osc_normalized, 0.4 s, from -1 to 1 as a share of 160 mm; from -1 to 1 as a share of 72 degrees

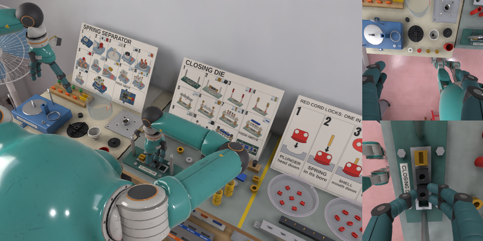R 384 -32 842, 1 0 -100, 100 -1 1, 15, tips 0 -16 145, 12 16 147, -12 16 147. L 309 320 1128, 0 0 -100, 0 -100 0, 126, tips 0 75 145, 12 -74 147, -12 -74 147. Base. Camera -233 -458 1794, 63 33 -70, 49 -87 3

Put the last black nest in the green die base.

[0.002, 0.001, -0.019, 0.000, 0.000, 0.000, 1.00, 0.000, 0.000, 0.000, 0.000, 0.000, 0.000, 0.000, 0.000, 0.000, 0.000, 0.000, 0.000, 0.000, 0.000, 0.000, -1.00, 0.000, 0.000, 0.000, 0.000, 0.000, 0.000, 0.000, 0.000, 0.000, 0.000, 0.000, 0.000]
